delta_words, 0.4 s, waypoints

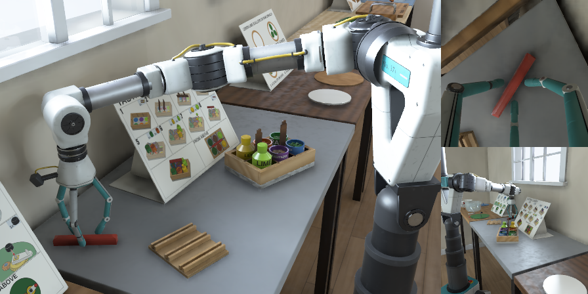R -312 672 916, 0 100 1, -3 -1 100, 44, tips 0 -28 199, 25 14 199, -25 14 199. Base. Camera 693, 0 44 90, 100 0 0

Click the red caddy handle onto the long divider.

R down 8 near 1 tipaway 0 close 28t500512500i489494500m514491500 B500500500
